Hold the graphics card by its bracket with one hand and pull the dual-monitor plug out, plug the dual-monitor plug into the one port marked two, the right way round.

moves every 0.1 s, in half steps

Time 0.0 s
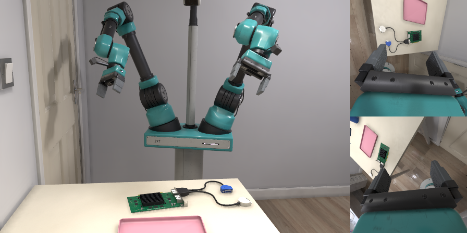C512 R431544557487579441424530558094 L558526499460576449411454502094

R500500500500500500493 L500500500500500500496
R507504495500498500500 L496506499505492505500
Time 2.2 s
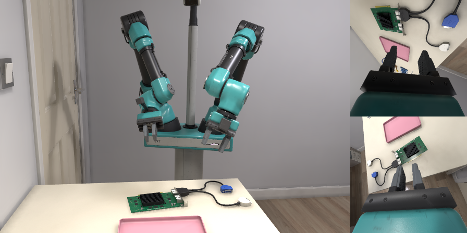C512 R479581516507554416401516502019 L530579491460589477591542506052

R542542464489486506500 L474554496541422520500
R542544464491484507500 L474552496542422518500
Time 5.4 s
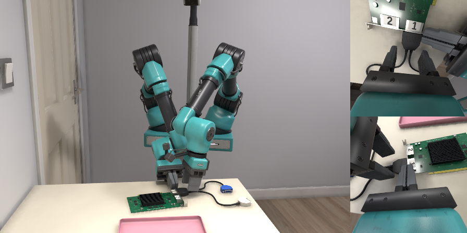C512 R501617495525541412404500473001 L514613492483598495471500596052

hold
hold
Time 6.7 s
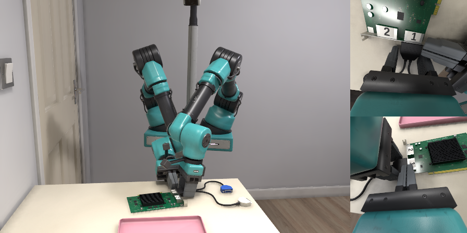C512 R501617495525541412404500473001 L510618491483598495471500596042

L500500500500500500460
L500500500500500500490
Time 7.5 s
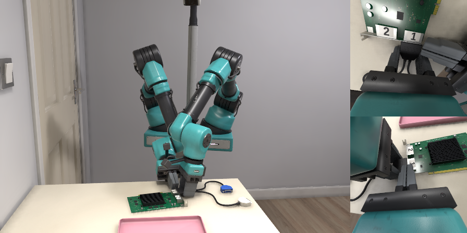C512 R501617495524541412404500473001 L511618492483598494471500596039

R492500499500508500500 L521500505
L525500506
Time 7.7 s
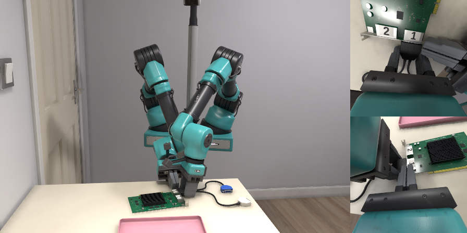C512 R501617495523541412403500475001 L512618492482598494471501596039

R490502497500502500500 L527500506
R496500497500498502500 L519500505
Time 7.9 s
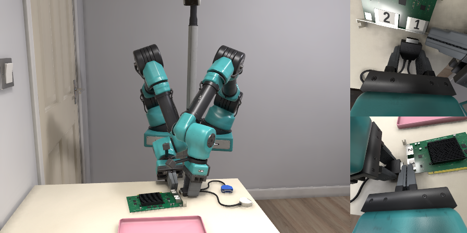C512 R500617495523541411403500475001 L515618493483598495471500596039

L508500503
R502500500500498500500
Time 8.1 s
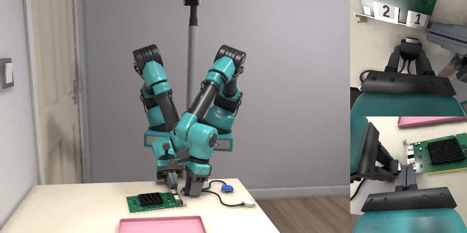C512 R500617495523541412403500474001 L516619493483598495471500596039

hold
hold
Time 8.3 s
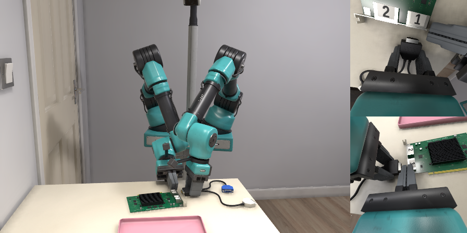C512 R500617495524541412404500474001 L516618493484598495471500596039

R500500500500500500534
hold
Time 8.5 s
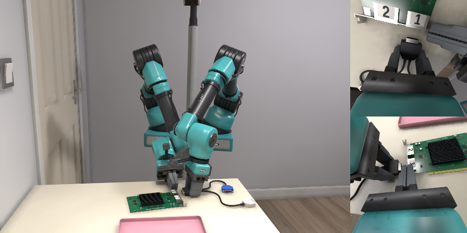C512 R500617495524541412404500474004 L516619493484598495471500596039

hold
hold
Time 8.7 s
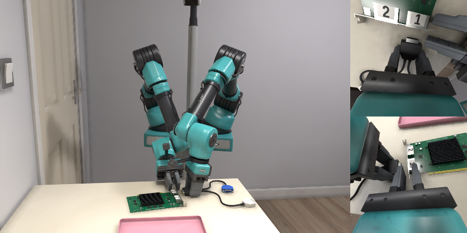C512 R500617495524541412404500474022 L516619493484598495471500596039

hold
hold
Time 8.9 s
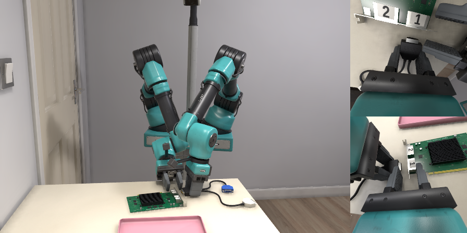C512 R500617495524541412404500474034 L516619493484598495471500596039

R498500500
R495496495 L503498494500502500500
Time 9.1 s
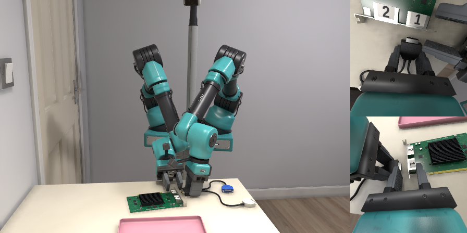C512 R500617495524541412404500474034 L516619493484598495471500596039

R490492486 L504498484500504500500
R496492475 L504500472
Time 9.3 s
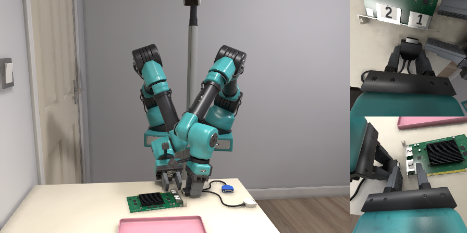C512 R499616494524541412404500474034 L517618491483598495473500596039

R505494464 L506500462
R510500463 L506498460
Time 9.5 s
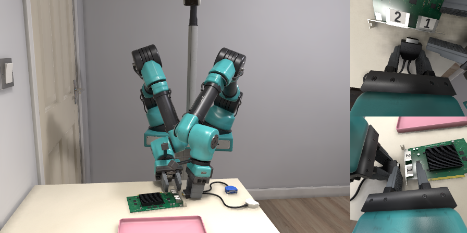C512 R500615490524541412404500474034 L517618488483598495473500596039

R509504469 L505500464
R505506479 L502502476
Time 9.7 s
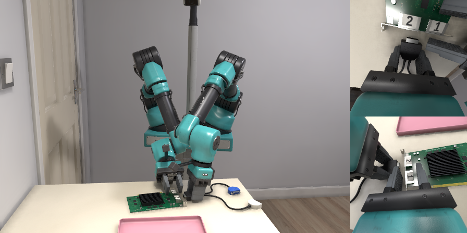C512 R501616486524541412404500474034 L518618484483598495473500596039

R504504488 L498500486
R501502496 L497500493
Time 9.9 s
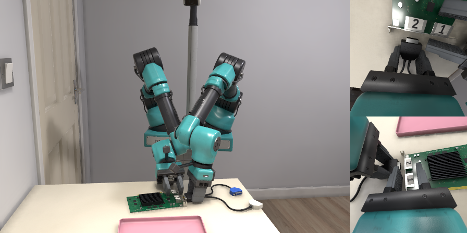C512 R501616485524541412404500474034 L517618482483598495473500596039

hold
hold
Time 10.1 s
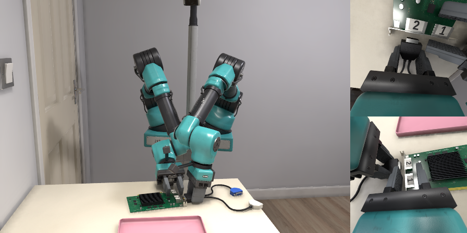C512 R501616485524541412404500474034 L517618482483598495473500596039

R500500500500500500465
hold
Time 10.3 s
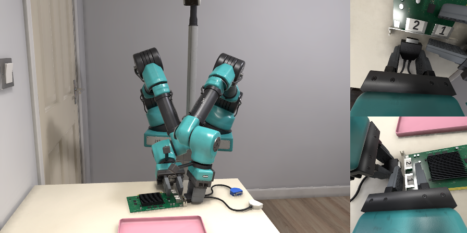C512 R501616485524541412404500474026 L517618482483598495473500596039

hold
hold
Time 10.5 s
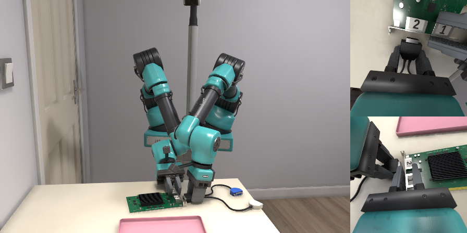C512 R501616485524541412404500474018 L517618482483598495473500596039

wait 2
R500502500
R500508500 L496500499
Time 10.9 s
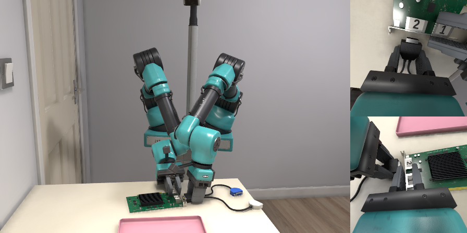C512 R501616485524541412404500474018 L517618482483598495473500596039

R500514500 L494500497
R500522500 L494500497
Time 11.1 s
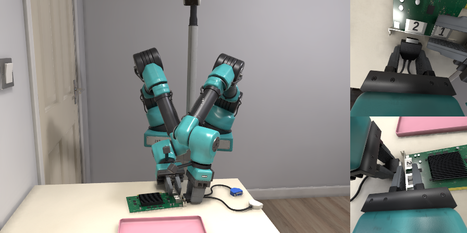C512 R501616485524540412404500474018 L517618481483598495473500596039

R500528500 L494500497
hold
